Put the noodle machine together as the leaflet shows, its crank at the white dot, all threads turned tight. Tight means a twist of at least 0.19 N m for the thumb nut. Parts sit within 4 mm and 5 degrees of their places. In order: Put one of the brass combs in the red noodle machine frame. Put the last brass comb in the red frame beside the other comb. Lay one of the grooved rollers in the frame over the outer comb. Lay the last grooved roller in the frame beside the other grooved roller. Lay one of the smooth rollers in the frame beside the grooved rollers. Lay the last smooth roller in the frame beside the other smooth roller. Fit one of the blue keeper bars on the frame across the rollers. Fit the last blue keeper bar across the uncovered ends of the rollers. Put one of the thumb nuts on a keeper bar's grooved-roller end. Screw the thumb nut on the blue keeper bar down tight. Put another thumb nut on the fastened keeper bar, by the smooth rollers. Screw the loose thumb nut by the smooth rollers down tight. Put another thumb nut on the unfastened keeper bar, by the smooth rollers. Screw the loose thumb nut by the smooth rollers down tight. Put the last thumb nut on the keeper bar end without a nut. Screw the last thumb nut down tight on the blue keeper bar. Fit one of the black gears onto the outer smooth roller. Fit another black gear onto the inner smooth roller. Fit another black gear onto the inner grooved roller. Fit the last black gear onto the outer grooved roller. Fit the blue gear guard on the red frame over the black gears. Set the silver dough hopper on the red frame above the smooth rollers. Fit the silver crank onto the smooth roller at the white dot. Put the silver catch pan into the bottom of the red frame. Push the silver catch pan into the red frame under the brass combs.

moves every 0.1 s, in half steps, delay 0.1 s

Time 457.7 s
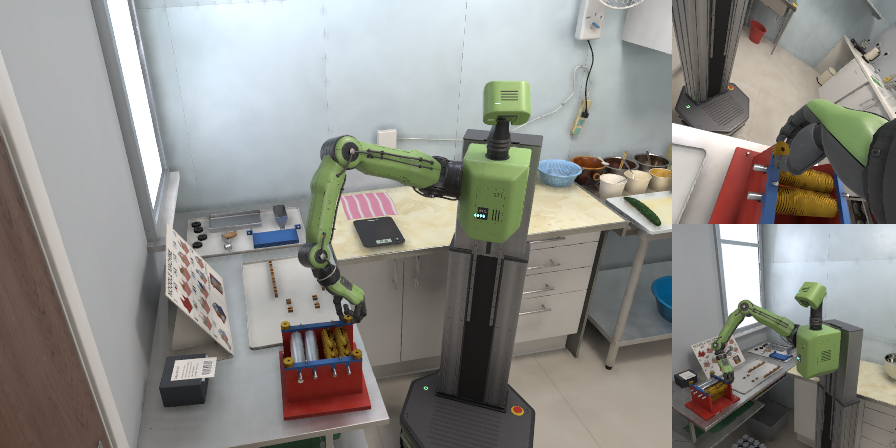C530 R501746549489599499599510488016t515532624i524564625m506562625r490540564e499641592

Rt504531487i498485495r500500497
hold
Rr500500497
hold
R501498499500508500500
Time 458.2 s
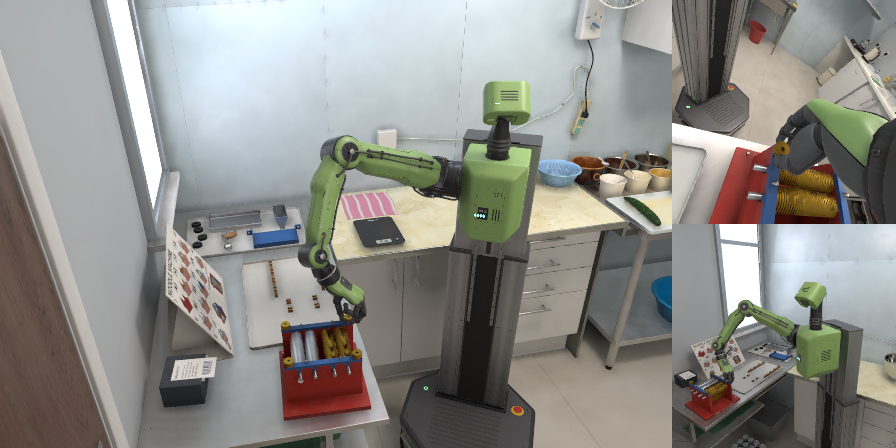C530 R501746549490599499599510488016t515532624i524563625m505561625r490540560e499641592

R501498499500516500500m501486494r500501497
R501500501499524499500
R501500501499530499500
R501498501497534497500r500501499
R501500501499536496500
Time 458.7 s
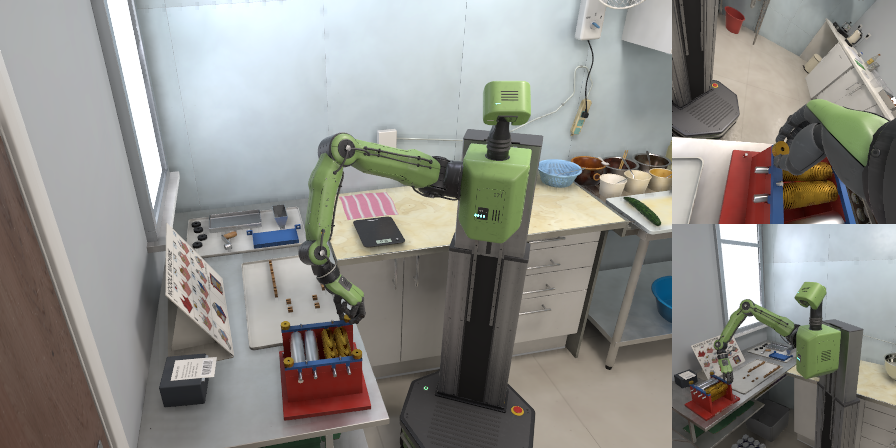C530 R501746549490600500594509466015t514532624i525563625m506561625r490541557e496641599

R501500501499536493500
R501498501499536493500r500501499
R501498501499536493500
R501500501499536490500
R501500501499536487500
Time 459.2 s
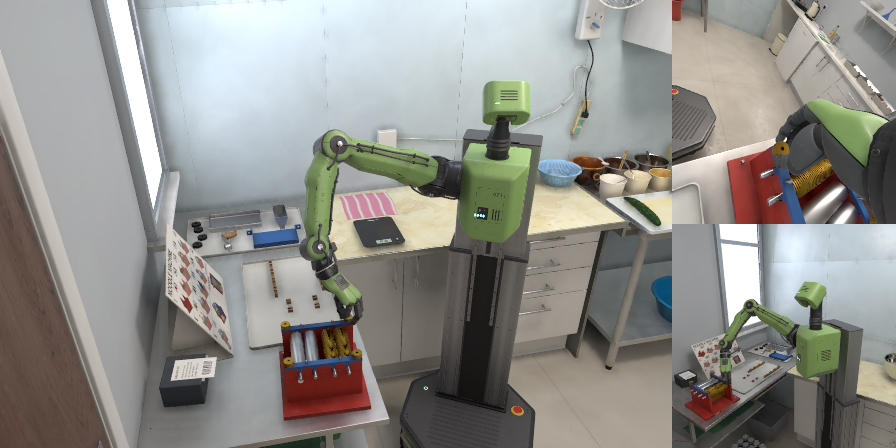C530 R501746549497600501578503437015t514532624i525564625m506562625r490543555e492644609

R501498501500534486500
R501500501502532487500t506530487i497484494
R503500500502528487500
R503498500500524489500
R503500500502518490500
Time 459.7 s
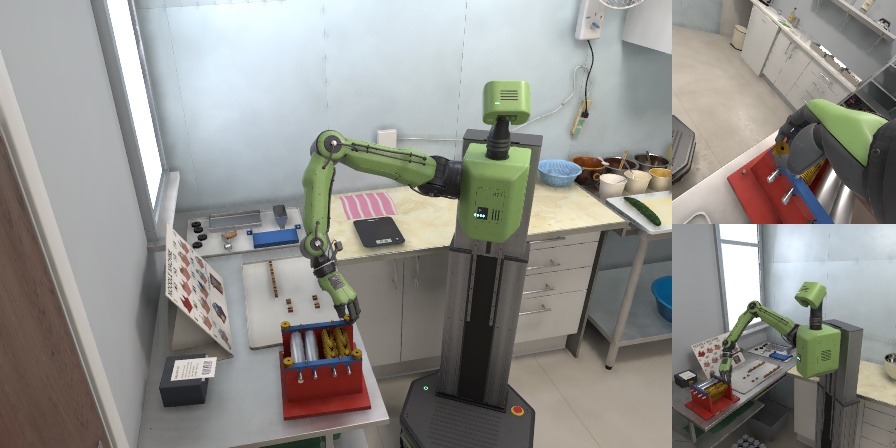C530 R500746549508600501557496418015t514533624i525563625m506562625r490543555e489647616

R503500500502510493500
hold
hold
hold
Rt505523491i497488495m499489495
Rt502508498i499496499m500496499
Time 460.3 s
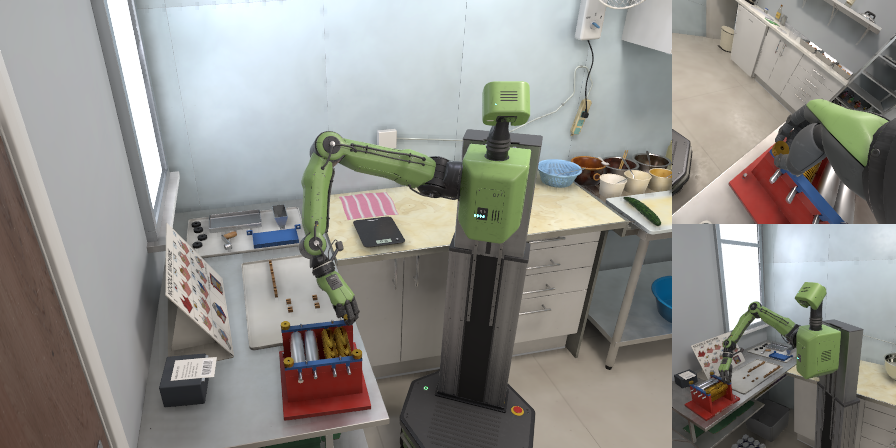C530 R500746550511599501553495416015t514533624i525564625m506562625r490543555e489648617

Rt500499500i500501500m500501500
Rt500498500i500502500m501502500
Rt500498500i500504500m500504500
Rt500497500i500505500m500504500
Rt501493500i499505500m500507500r500498505
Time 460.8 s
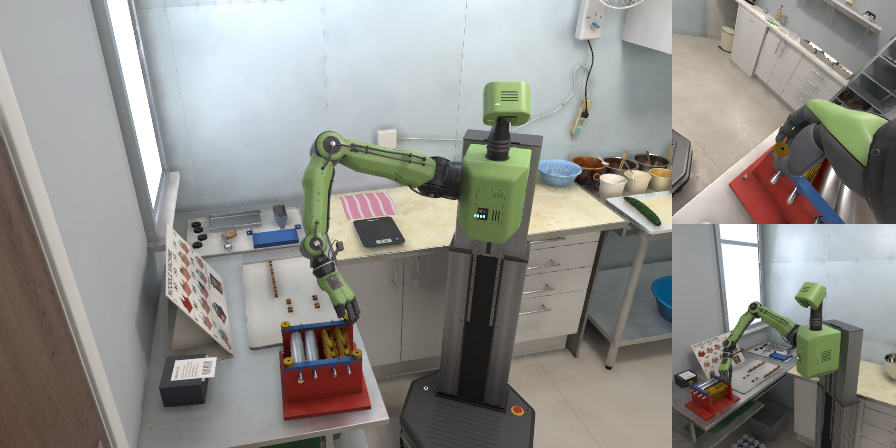C530 R501746549511599501553495416022t514529624i525567625m506565626r490543555e489648617

Ri499503500m500505500r500499505
Rt501496500i499501500r500500506
Rr500499506
R501498501499496501500t501497500i499504500m500504500
R508498506498472507500t500492500i499509500m500509500r500499503
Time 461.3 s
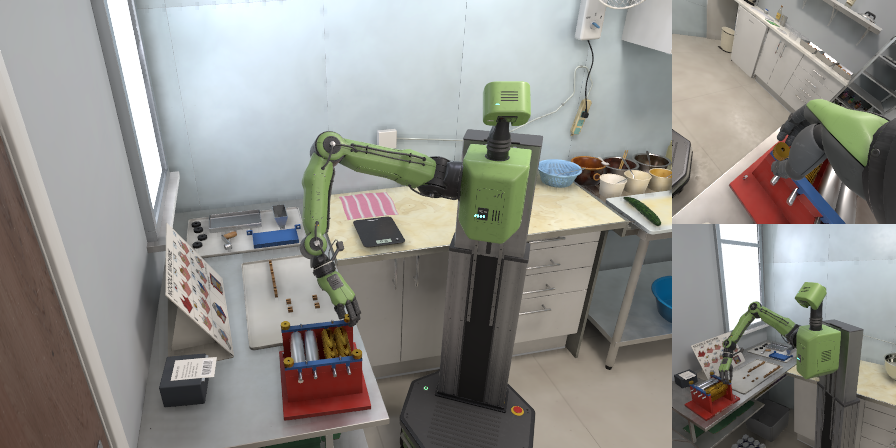C530 R501746549511599501554495416033t515522624i524570625m506571626r490541563e489648618

R512498510497450514500t500492500r500500502
R518498508497446514500i500505500r500500501
R521496502495454513500
R523498495495474513500
R524502488497492514500
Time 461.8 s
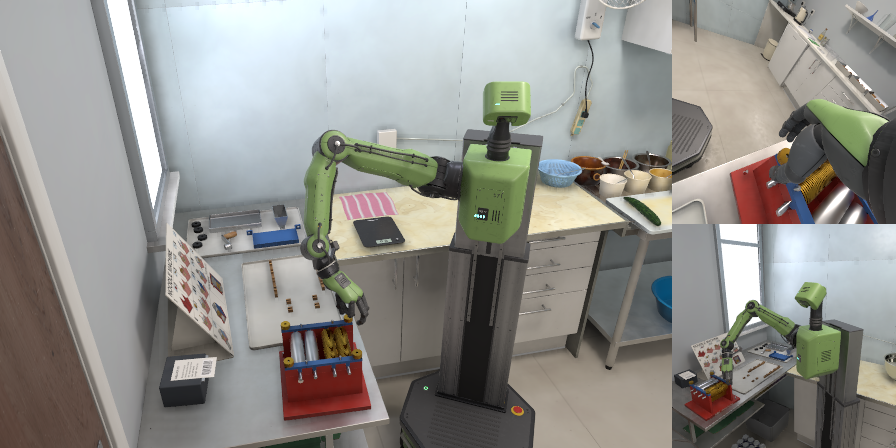C530 R504745551500600500582500443050t515514624i524579625m506579626r490541566e493643609

R526502487498500515500
R527502485498502515500
R527504483501502518500
R525506480505502523500t499506500
R516506474509502524500t497508500
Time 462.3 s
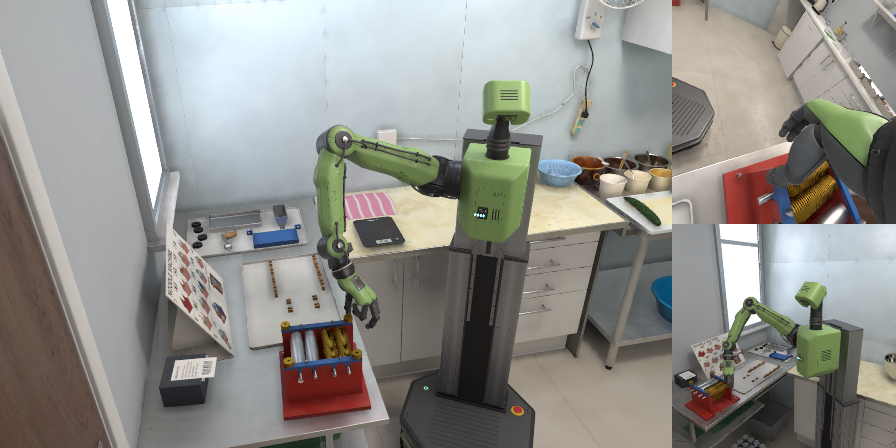C530 R511746547484599500581513443056t518508624i524579625m506579626r490541566e499636599

R505506468511502523500t495509500
R493506469504502519500t493507499
R480504475495500513500t490505499
R473502489500498500500t495500499
R472498502507498490500t500497500
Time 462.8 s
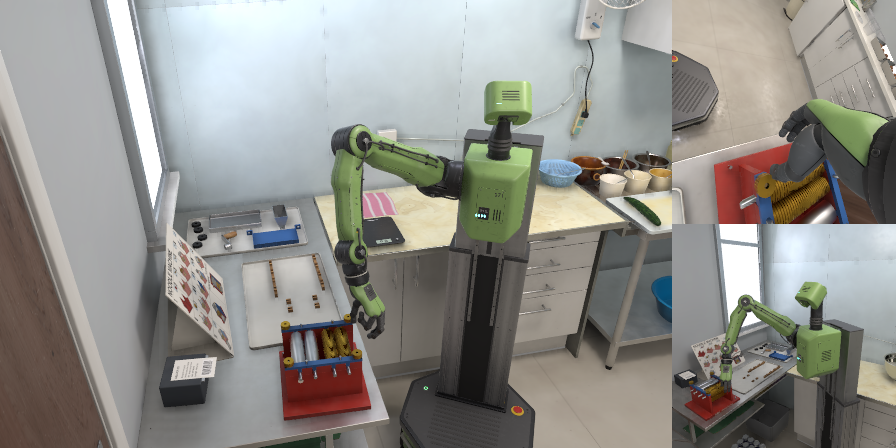C530 R509748541468595504577528443046t513518624i524579625m506579626r490541566e506633588

R476494512502498485500t502496501
R482494519492498483500t504495501
R489494527489498480500t505494501
R496496528491500481500t506494501
R502498520495500489500t508496501
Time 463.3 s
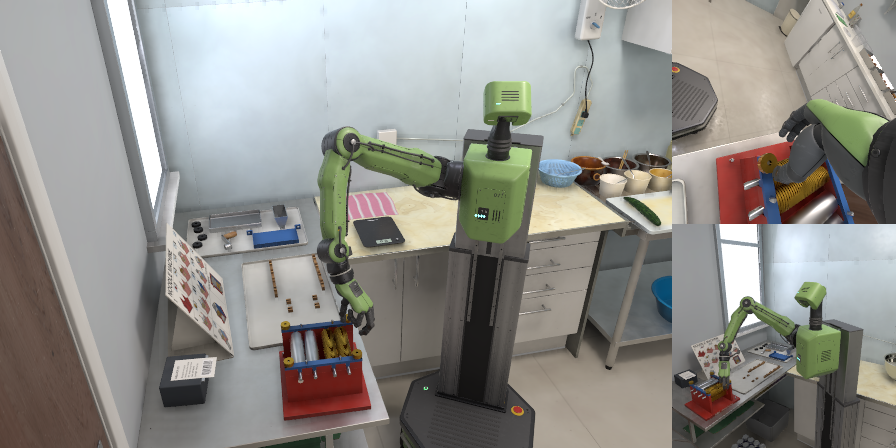C530 R504746544483598501582515444051t511514624i524579625m506579626r490541566e497639601

Rt507500500
hold
Rt502503500
Rt499501500i500496500m500495500
R497498506501486499500t497501500i500495500
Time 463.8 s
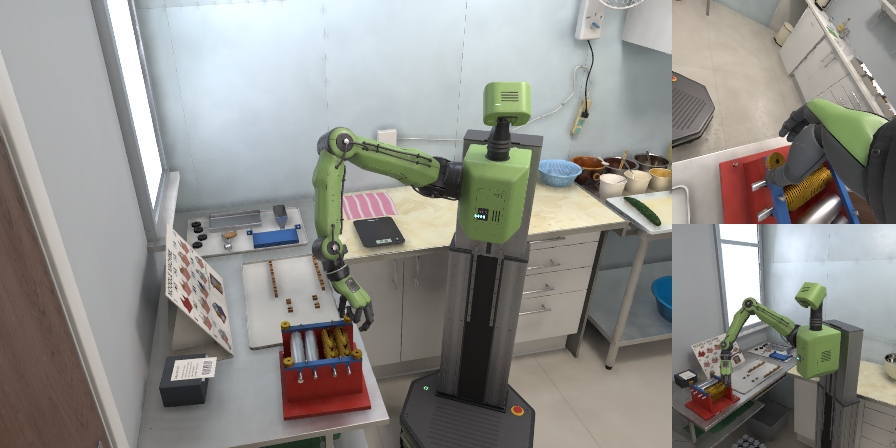C530 R505746546486599499582511444055t518509625i524579625m506579626r490541566e496639602

R494496508504470499500i500495500m500494500
R487496509504456499500i500495500m500495500
R483496511506446497500t499504500i500499500m500498499
R484496509507452496500t500515499i500495499m500494498r500500498
R490498507506464497500t500506500i500495500m500495500r500499500
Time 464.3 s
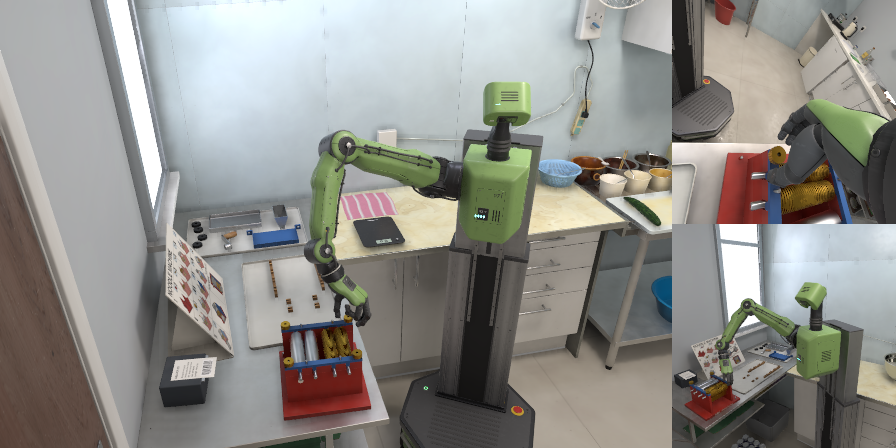C530 R502745548489599498597511476046t515511625i524572625m506572625r490540566e498641595

R496498504503482497500t500505500r500500501
Rt500504500i500497501m500497501r500500501
Ri500496500m500495500
R500500500501500501500t500505500i500495500m500495500
Rt500505500i500494500m500495500
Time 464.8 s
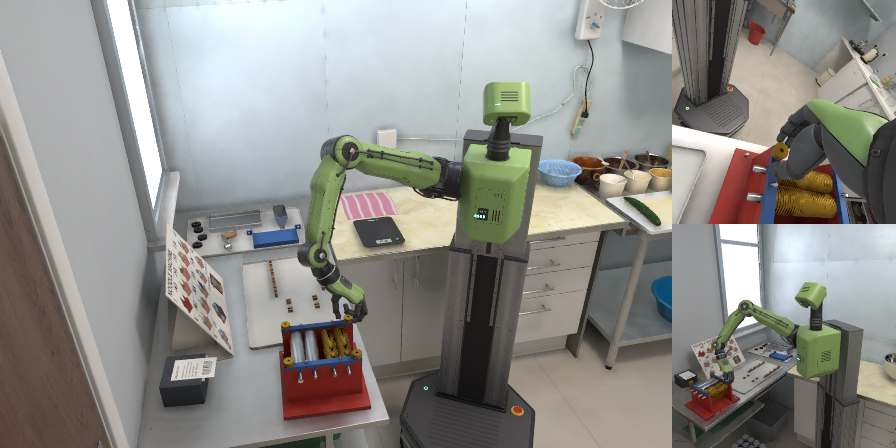C530 R501745549490600499599509488028t515522624i524565625m506564625r490540566e499641593

Rt500505500i500499500m500500499
Rt500505500i500501500m500501500
Rt500505500m500501500
Rt500505500
Rt500505500
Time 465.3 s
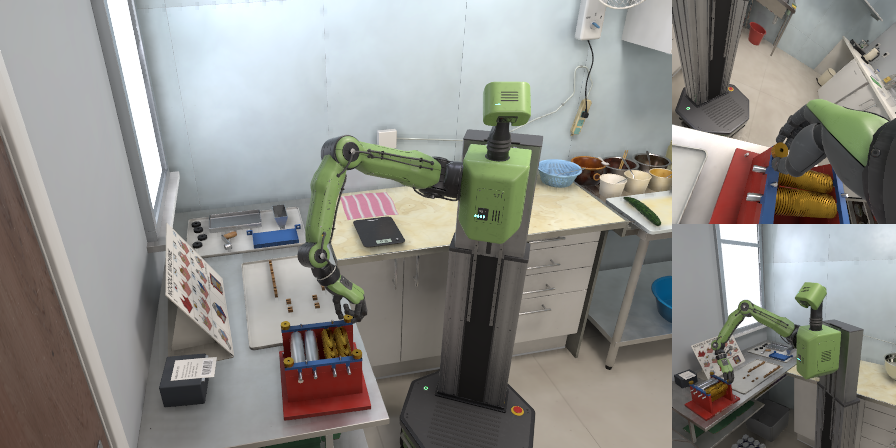C530 R501745549490600499599510488021t515529625i524565626m506564626r490540566e499641592

Rt500511497i499492498m500494498r500500499
Rt502522492i498486496m500488495r500500497
Rt503531486i497482493m499484492
Ri497483494m499485493r500500497
Rt503531487i497482494m499484493r500500497
hold
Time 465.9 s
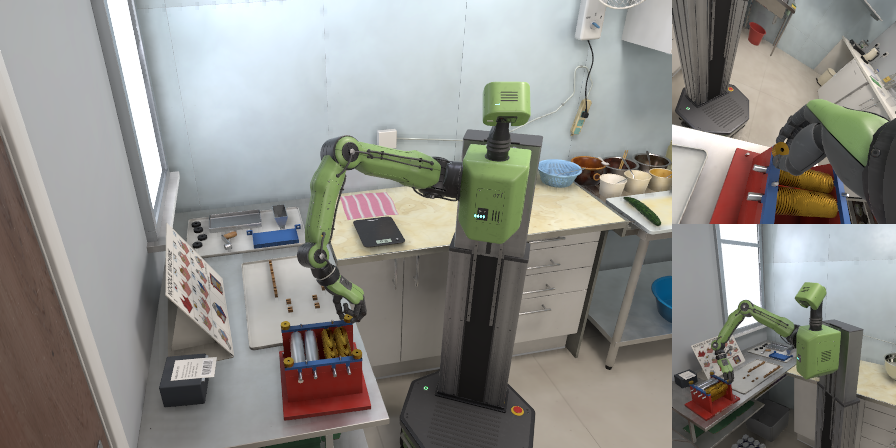C530 R501745549490600499599509488016t516532624i523563625m506562625r490540562e499641592

Rr500500497
hold
R500500500499500501500r500501497
R500500500499508501500
R500500500499516501500
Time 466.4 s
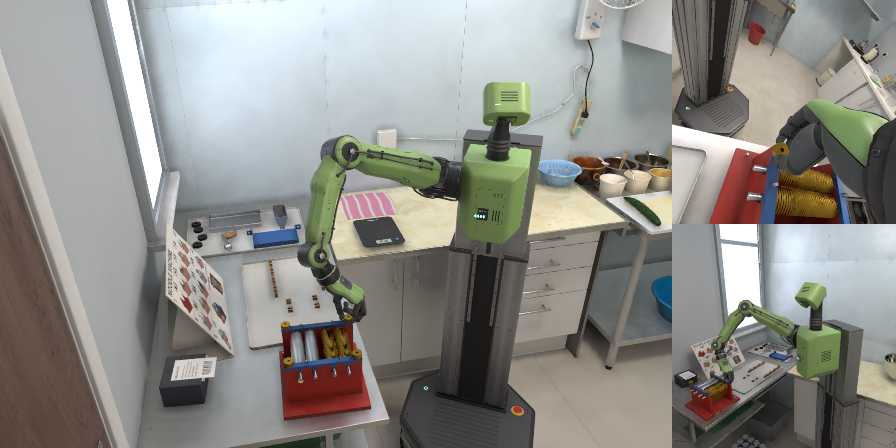C530 R501745549490600499599509486016t515531624i524563626m506561625r490541558e499641593

R500500500499524501500t503531486r500501498
R500500500499530499500
R500500500497534497500
R499500499499534496500
R499500499499536496500
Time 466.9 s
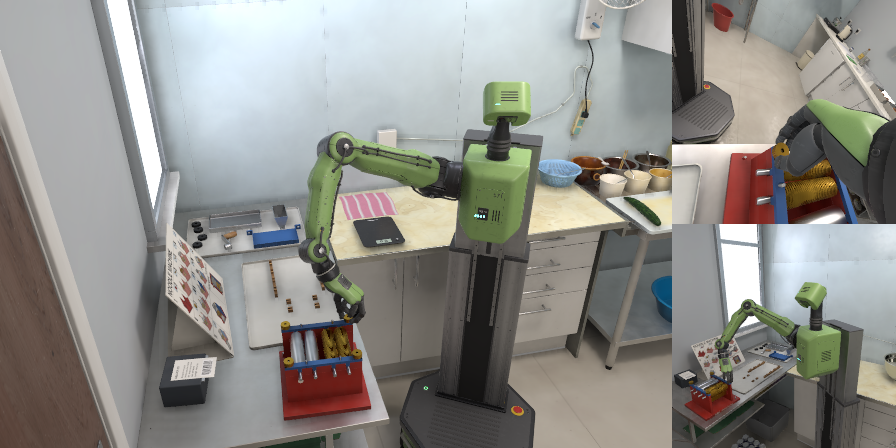C530 R501745550492600500591507460016t512532624i524562625m506562625r490542556e495642601

R499500499499536493500t507531487i497484494r500501500
R499498499499536493500
R499500499500534492500
R497500500500534489500
R496500498500534486500t509531487
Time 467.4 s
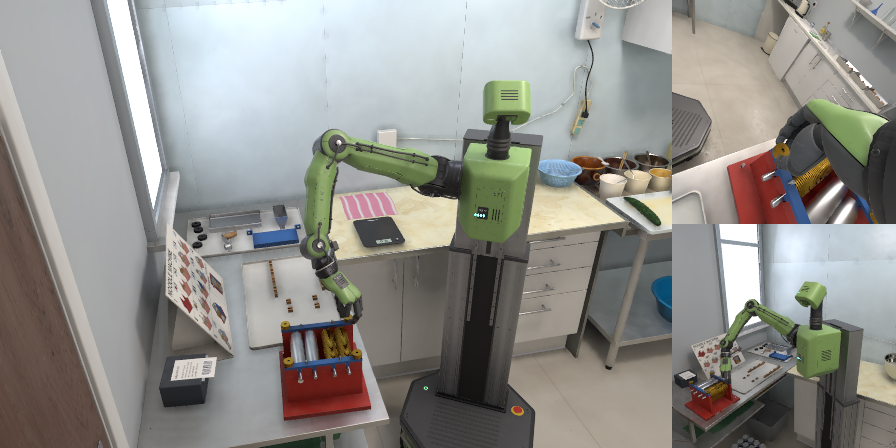C530 R501745550501600501574501432015t511532624i523562625m506562625r490543556e491644611

R496500498502532487500
R497500497502530487500
R499500499502524490500
R499500499502518493500t511531487m499484492
hold
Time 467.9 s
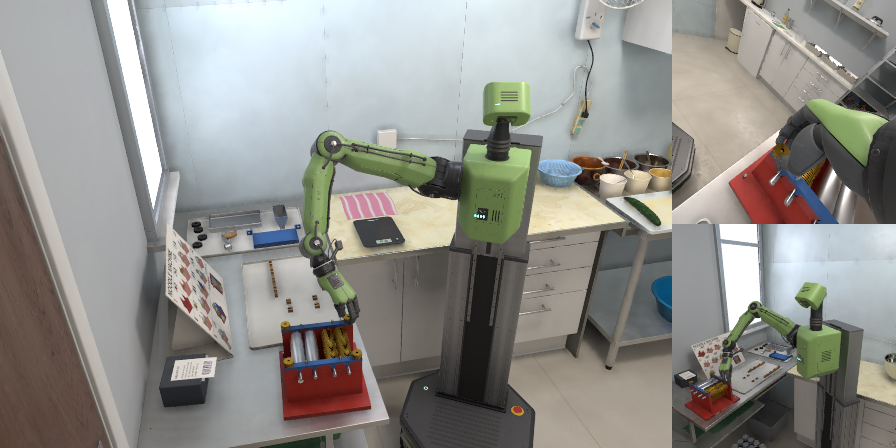C530 R501745550511599502555495417015t511532624i523562625m506562626r490543556e489648617

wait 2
R500500500t506517495i499492497m501492497
Rt499500500i500499500m500500501
Rt500498500i500501500m500502500
Rt500497500i499503500m500503500
Rt500497500i499504500m500504500
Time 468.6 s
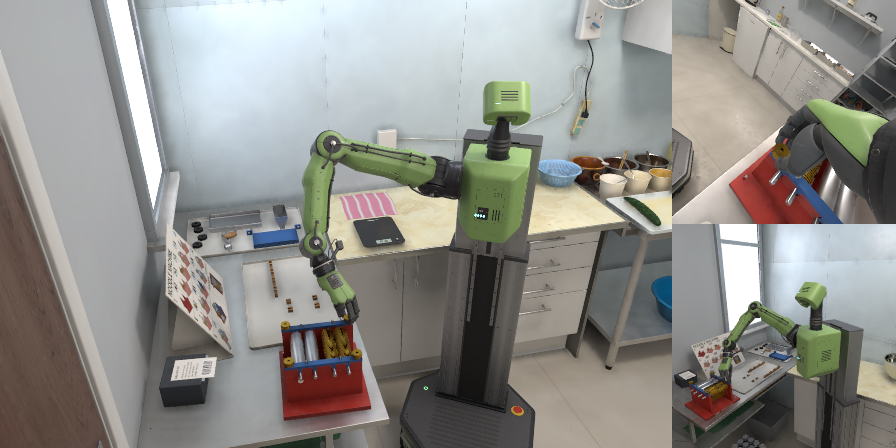C530 R501745549511599502554495416019t511529624i524563626m505563626r490543556e489648617

Rt501493500i499507500m500507500r500499502
Rt502495500r500498506
Rt503496500m501503499r500497507
Ri501501500r500498506
Rm501500500r500499504
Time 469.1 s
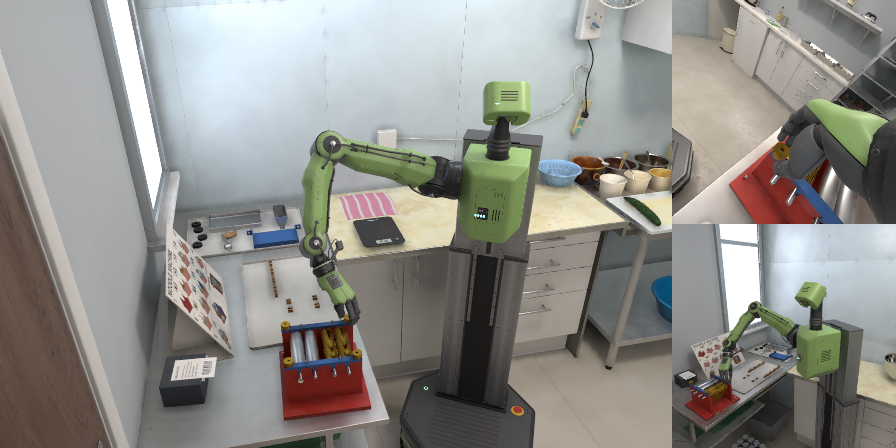C530 R501745549512599502554495416033t513523624i523571626m506570625r490540562e489648617

R500500500500494503500t501500500r500500503
R503500500498484507500
R503500500497470514500
R504500499498454518500
R504500499499444520500
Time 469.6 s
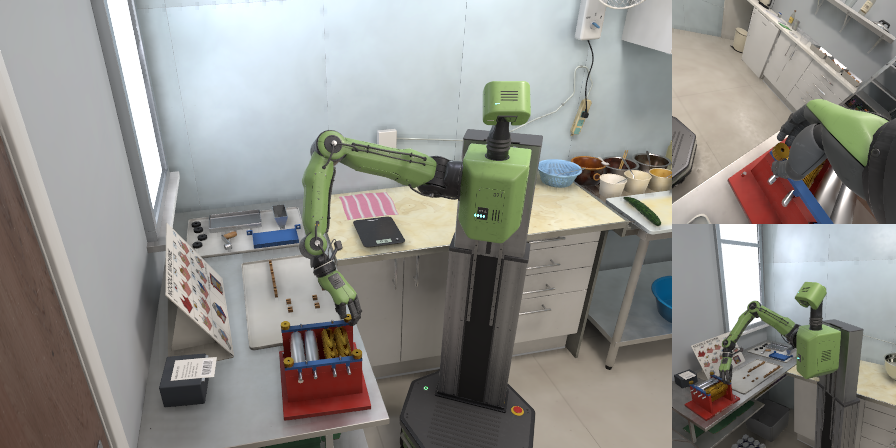C530 R501745550504600501568498426033t514523624i524571626m506570625r490540566e491645612

R504500499501438518500
R503502500502436514500
R501502499501440510500
R501500499501450504500
R500500500501462501500
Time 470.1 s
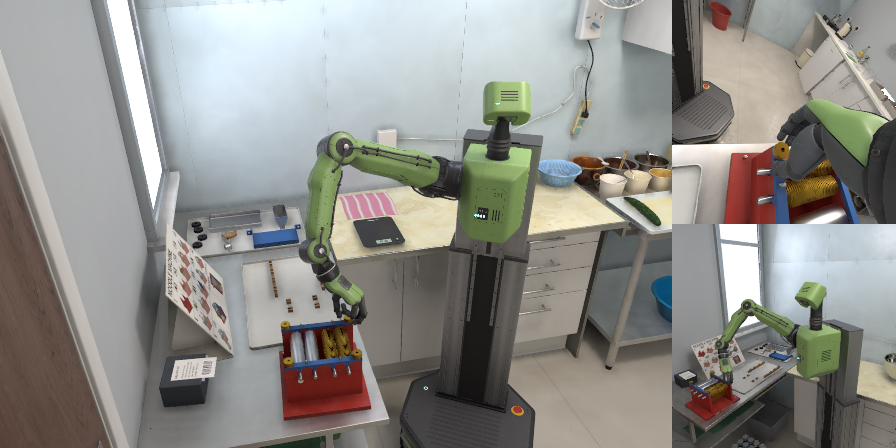C530 R501746549490599499596509474033t514523624i524571626m506570625r490540566e498641596

R500500500503476500500t501504501i500493500m500495500
R500500500500490500500
R500500500500498500500t500504501i500493500m500495500
Rt500506500i500493500m500495500
R500500500t500506500i499498500m500495500
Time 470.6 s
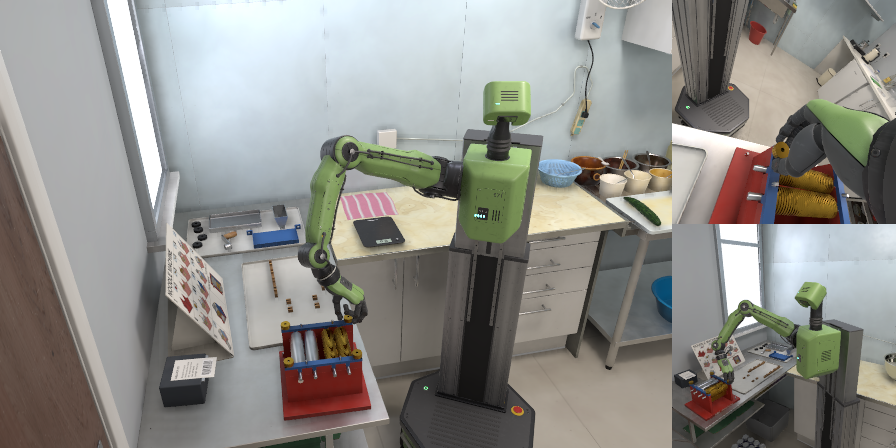C530 R501746549490599499599510489023t515527625i524565626m506565625r490540566e499641592

Rt500506500i499498499m500499500
Rt500507498i499492498m500497499
Rt502519493i498486496m500491496r500500498
Rt503530487i497480493m499485493r500500497
Rt503532486i496479492m499484492
Rt503532486r500500497
Rr500500497
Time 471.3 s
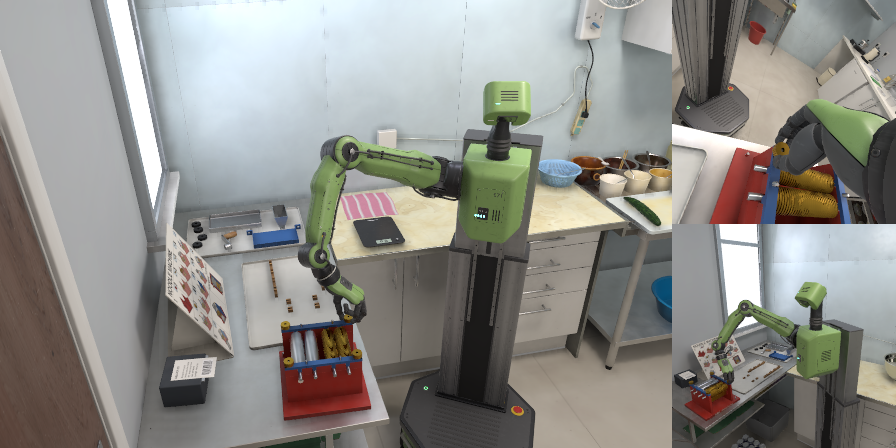C530 R501746549490599499599510488016t515531624i525562626m506562625r490540563e499641592

hold
Rr500500497
hold
Rr500501497
hold
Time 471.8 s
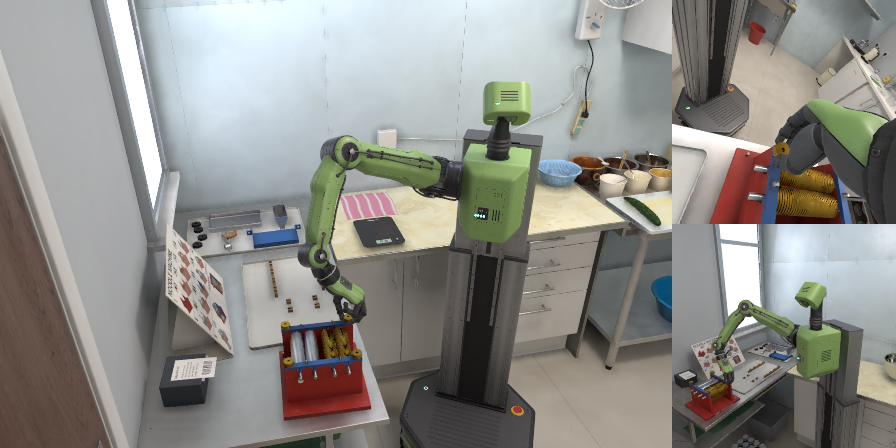C530 R501746549490599499599510488016t515531624i524562626m506562625r490540559e499641592

hold
R499500499t502531486r500501499
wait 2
R499500499499508501500i496479492r500501499
R499500499499516501500
R499498499500524500500
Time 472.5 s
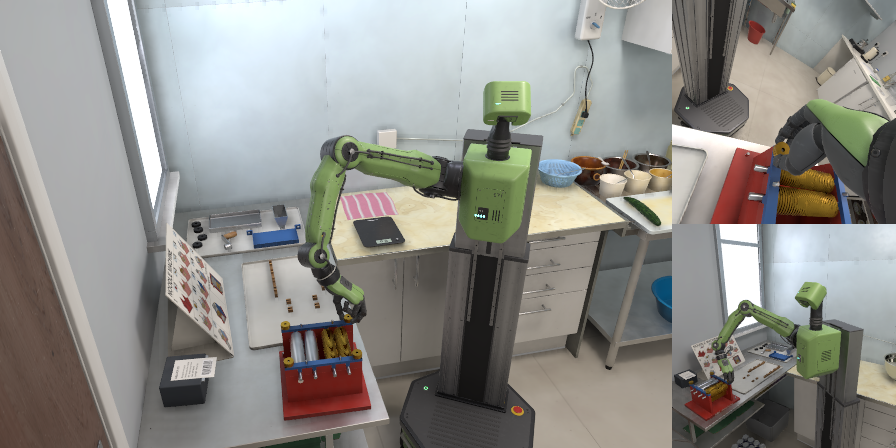C530 R501746549490599499598510484016t515532624i524562626m506562625r490542556e498641594

R499500499499532499500
R499500499497536497500
R497498497497536497500
R497498497497536494500t508531487i496481493
R496498496499536493500
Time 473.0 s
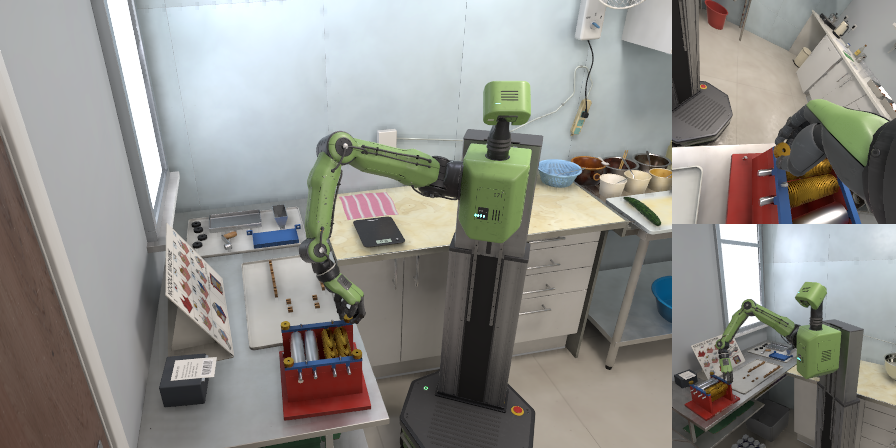C530 R501746550493600501590507456015t509532624i524560626m506563625r490543556e494642603

R496498496499538493500
R496498496497538491500t513531487m499483493
R493498496499536490500
R493498496500532489500
R495500494500526492500t515530487m500482491
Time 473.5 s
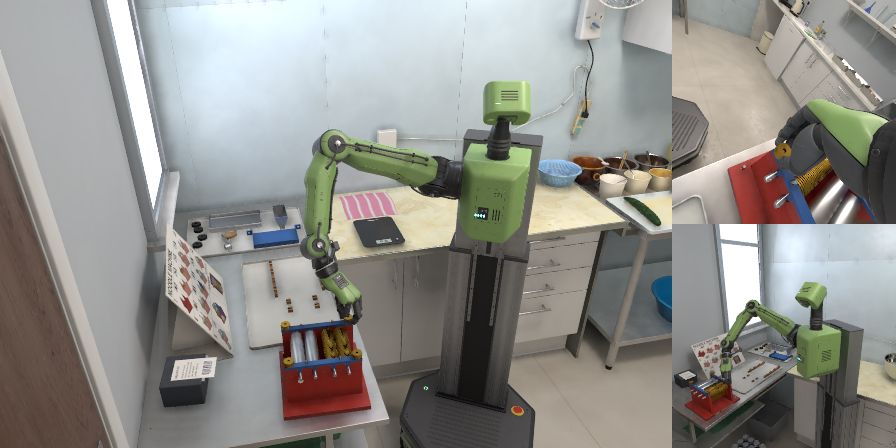C530 R501746550502600501572500430014t507533623i524560626m505563626r490543556e491646613

R496500496500520494500
R497498497499512496500t517531487i496481492m500484492
R497500497
hold
R497500497500502500500t518531487i496480491
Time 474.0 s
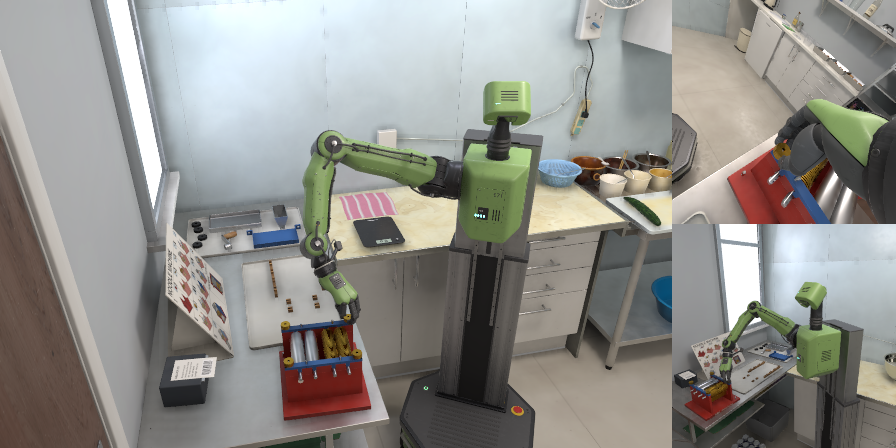C530 R501746550506600501563496423013t508533623i525561626m505562625r490543556e490647615

hold
R500500500502508496500t517530486i495477490m501487494
R503500503502514493500
R506500503502514493500i493475490m500491496
R507500504502514493500
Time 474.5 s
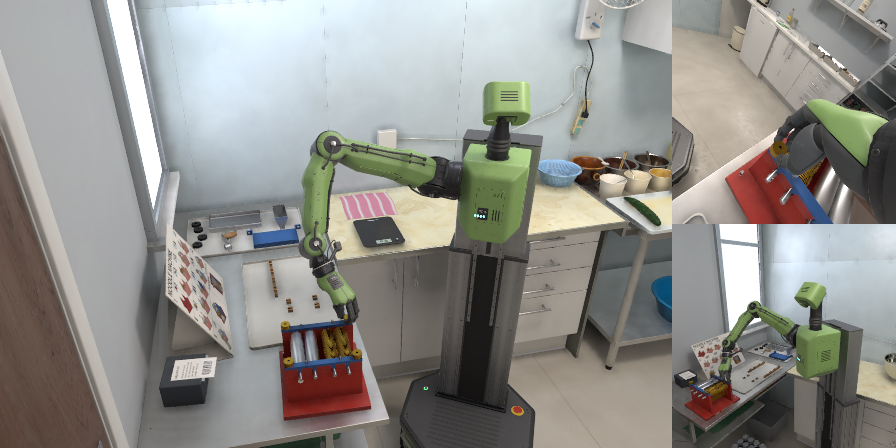C530 R500746549508600501558496419012t512534623i527563627m506558624r490543556e489648617

R507500504
Ri489474488m500494497
R511500503503500497500t514528487i487472487m501499500
hold
R511500503t515528487i494471488m501502501
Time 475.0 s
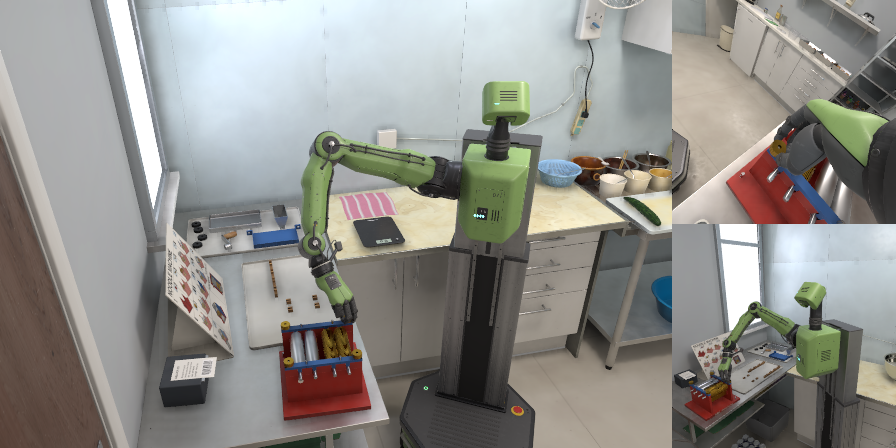C530 R499746549511599501553495415008t513535623i526565627m505552621r490543556e489648618

Rt511522491i494477491m500501500
Rt504508498i499492498
Rt499499500i503500500
Rt500498500i502502500m500502500
Rt500497500i501503500m500504501
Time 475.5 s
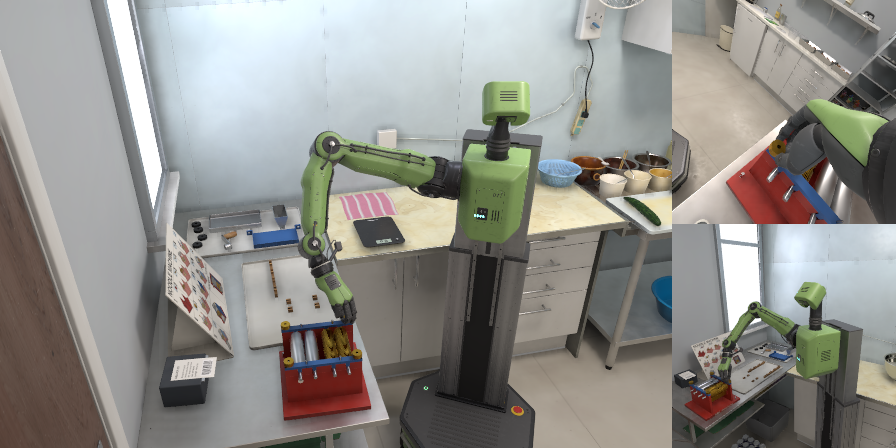C530 R499746549511599501553495415011t513533623i525566627m506552621r490543556e489648617

Rt501496500i500504500m500505501
Rt502490500i500507498m500516503r500498504
Rt502492500i499504498m501520504r500497506
Rt501494501i499501499m501522505r500498508
Ri499498500m501510503
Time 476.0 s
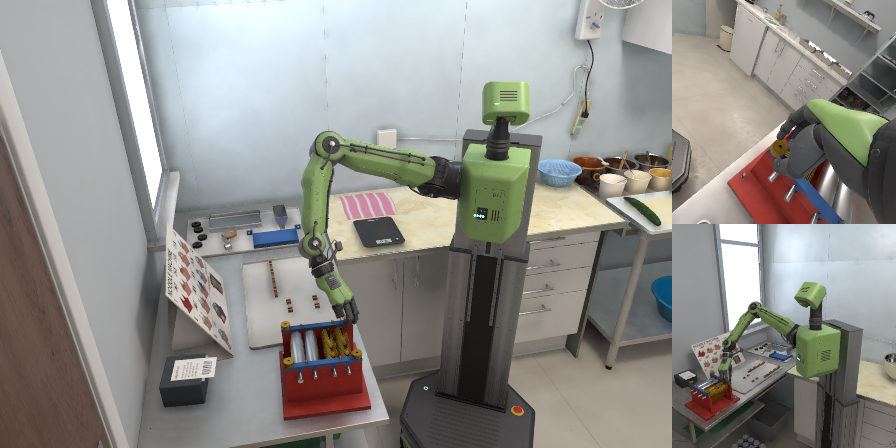C530 R500746549511599501553495416032t514524623i525573626m506569624r490540560e489648617

R500498500m500500501r500500504
R497486500500498494500m500495500
R499472499500496492500
R501464499500494492500r500500501
R500462497500494492500
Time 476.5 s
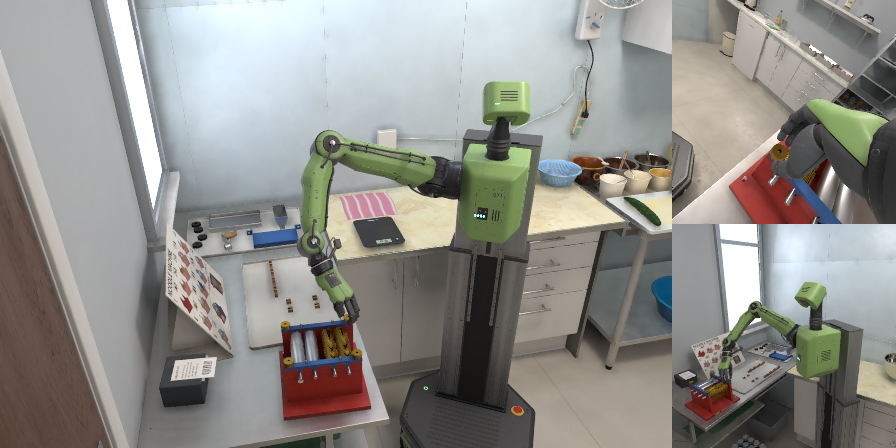C530 R501742549516599502555493417033t514523624i524571626m506571626r490540565e489647618

R500464494502496493500
R499470493
R500482494
hold
hold
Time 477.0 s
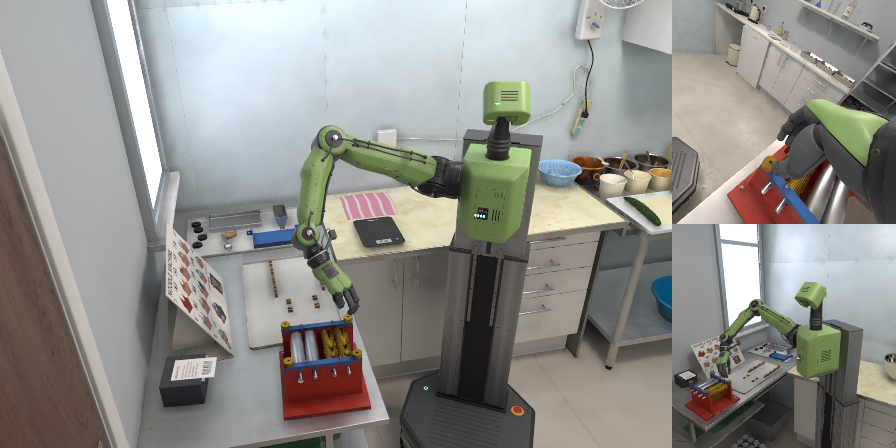C530 R501734548519598503557491418033t514523624i524571626m506570626r490540566e490644618

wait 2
R500500500t500497501i499505501m500496498
Rt500486502i497516502m499483486
Rt501474500i495526500m499476469
Rt501470498i494527497m500479456
Rt501478497i494519496
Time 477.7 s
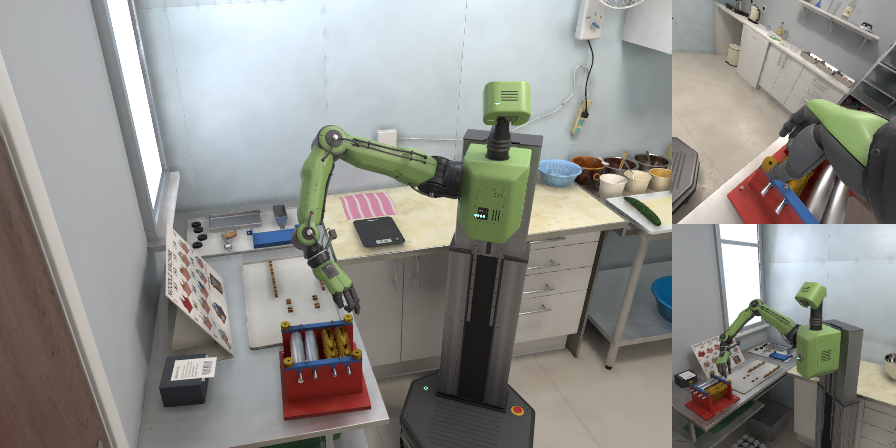C530 R501734548519598503557491418050t515505626i520591627m505549603r490540566e490644618

Rm501497483
Rm501499494
Rm500500496
Rm500501497
hold
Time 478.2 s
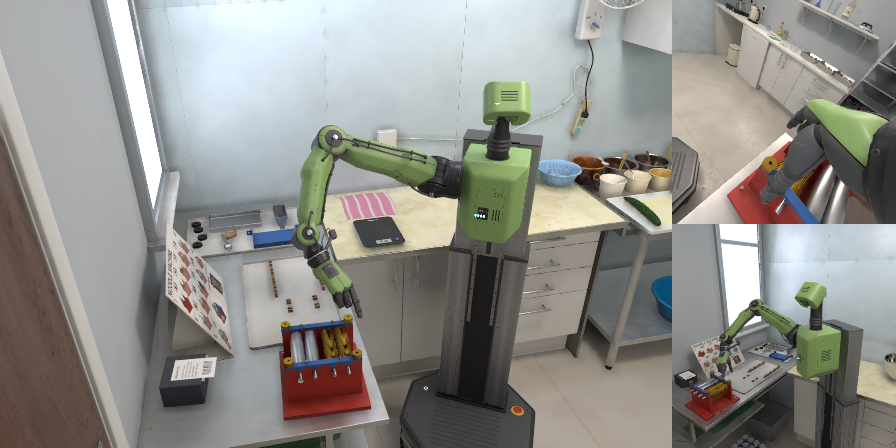C530 R501734548519598503557491418071t515488623i515605624m506543575r490540566e490644618

hold
R500486497499500499500t500506501i500488501
R500470494497498497500t500511501i500483501
R500458492499498496500t500513501i500484501
R499452490500498497500t500513500i500486500
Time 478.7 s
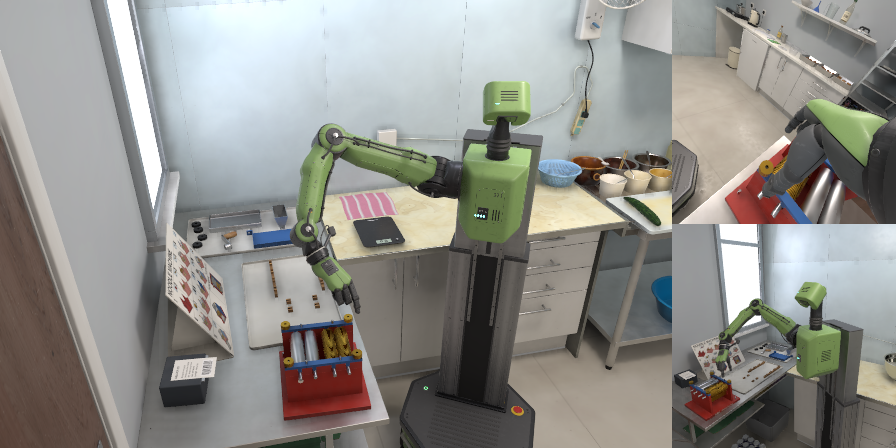C530 R501729547521598502557489419053t515498624i515589625m506544574r490540566e491642619

R499456490t500512500i500487500
R500468494t500512500i500494500
R501484499t500512500i500495500
Rt500507500i500493500m500500499r500500499
R500502500500498497500t499500500i500498500m500499500r500501500
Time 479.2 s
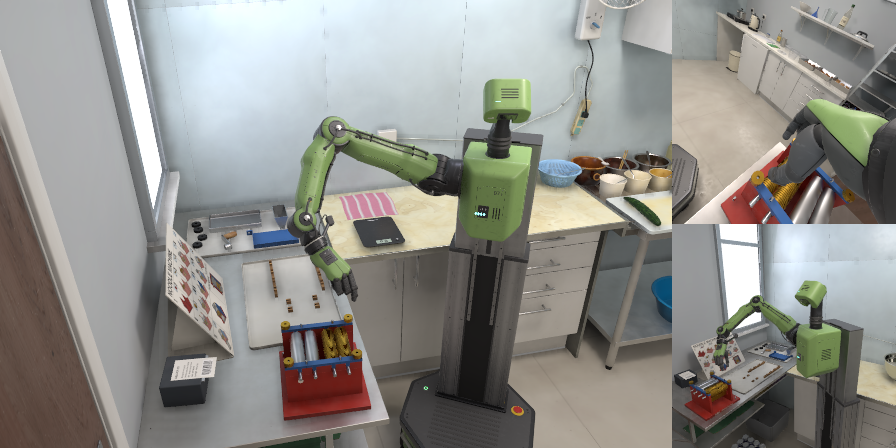C530 R501722546522598502558489419029t515516624i515576625m506544574r490540566e492638619

Rt500501500i500497500m500499500
R500498500500500500500t501514498i501488498m500500498r500500498
Rt500503500i500501500m500501500r500499500
hold
Ri499508501
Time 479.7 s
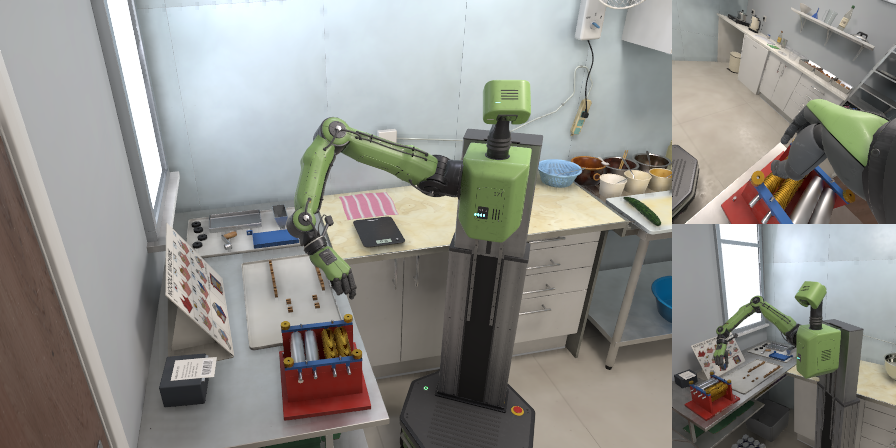C530 R501722546522597502558489419023t515520624i516573625m506544574r490540565e492639619

Rt500497500m500500501
B500500498
B500500491
Rr500501500 B500500480
B500500469
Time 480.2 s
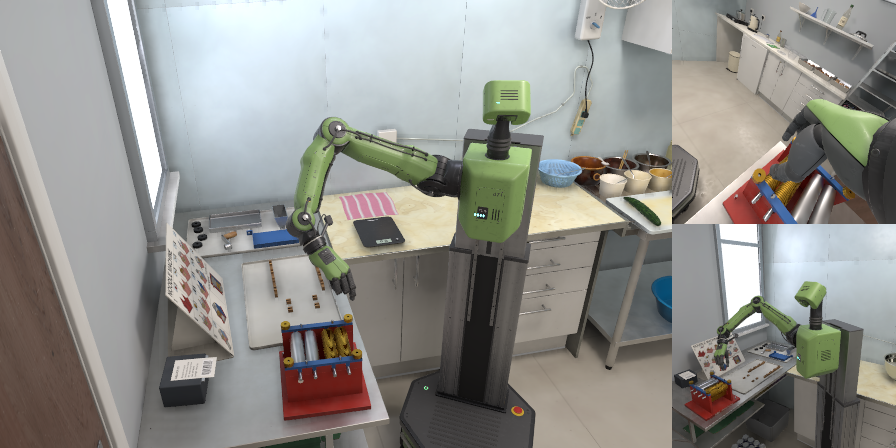C530 R498722548522597502556489418027t515517624i515576625m506544574r490540566e492639622

R499500501 B500500459
B500500450
B500500443
R500500500 B500500436
B500500430
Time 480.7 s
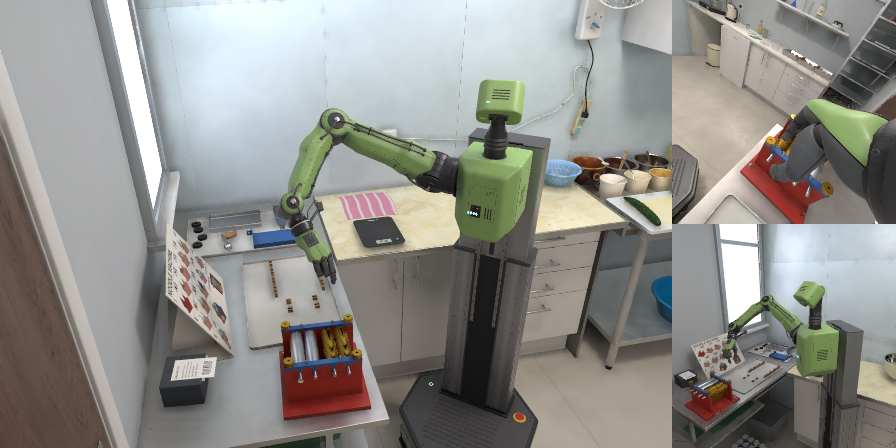C530 R485722573522598497539489408028t515517624i515576625m506544574r490541566e493639646

B500500425
B500500422
R500500500 B500500421
R500500500 B500500420
B500500420
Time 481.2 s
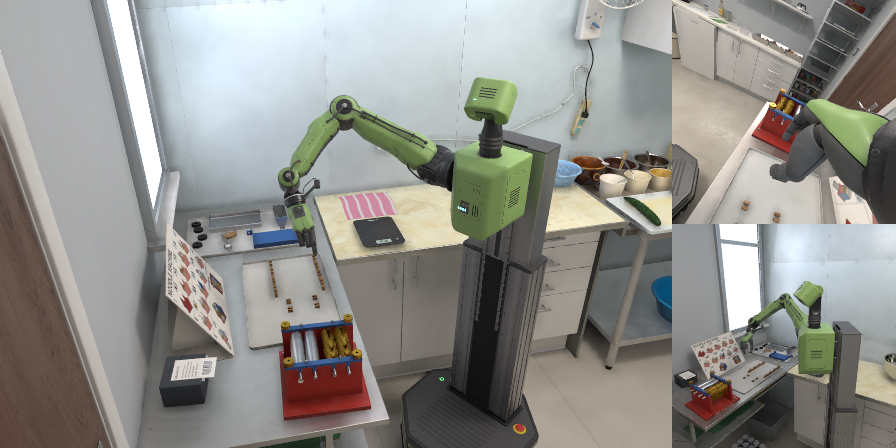C530 R474722613520597491511489401028t515517624i515576625m506544574r490541566e504639681

B500500423
B500500427
B500500432
B500500438
B500500446
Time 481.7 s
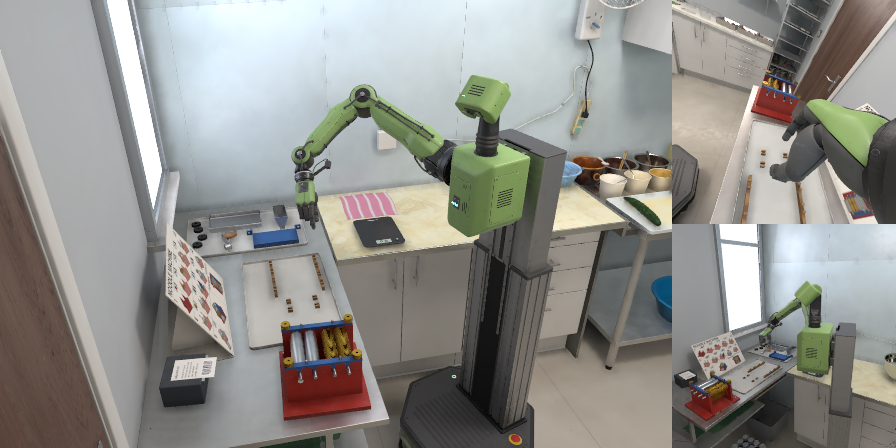C530 R475722651517597486484489402028t515517624i515576625m506544574r490541566e522639708

R500500497 B500500455
B500500464
B500500473
R500498497 B500500484
R502498496 B501500494
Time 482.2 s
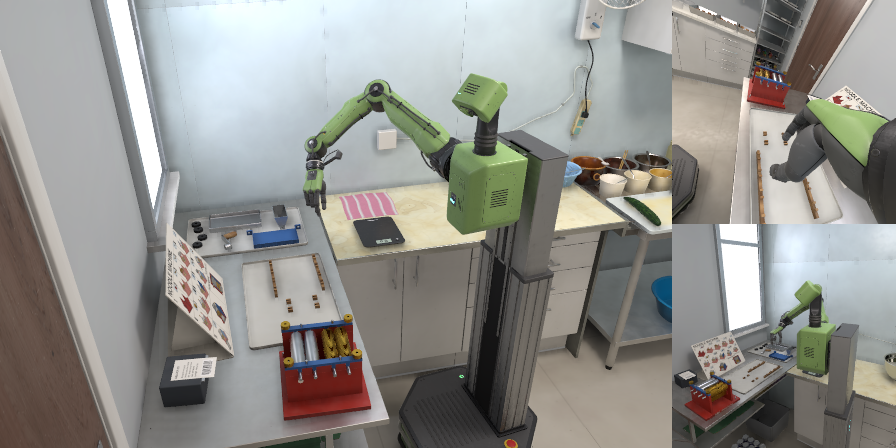C530 R479722668515597484472489405028t515517624i515576625m506544574r490541566e532639719

B508500497
B519500494
B532500490
B544499486
B553499482
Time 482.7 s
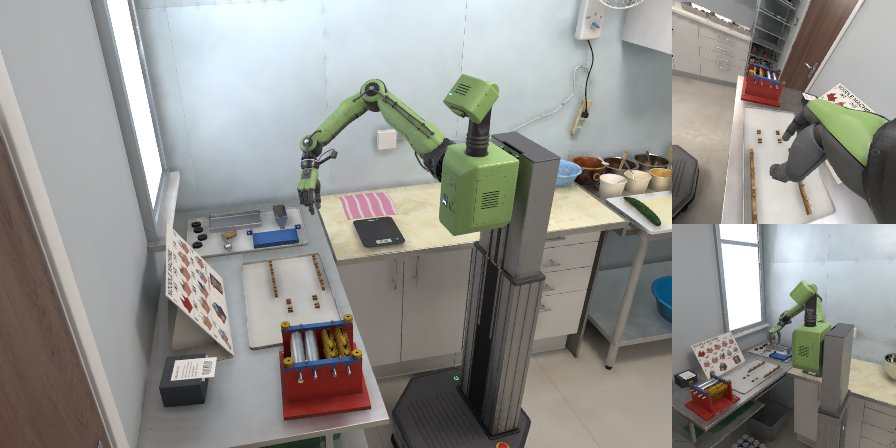C530 R469722668515598483469489406028t515517624i515576625m506544574r490541566e523639718

B560499481
B563499480
R497502500 B563499478
B561499479
R501500501 B556499481
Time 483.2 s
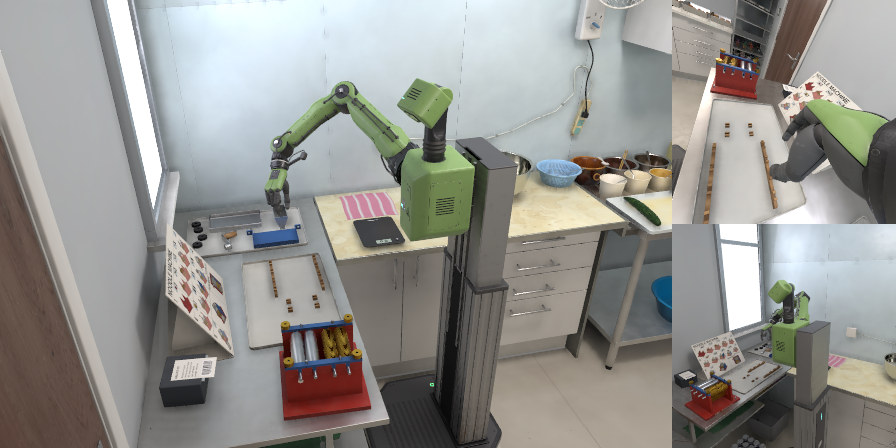C530 R440722670514598483462489408028t515517624i515576625m506544574r490541566e498639716

R503498500 B548499484
B538499488
B526500493
B512500497
hold
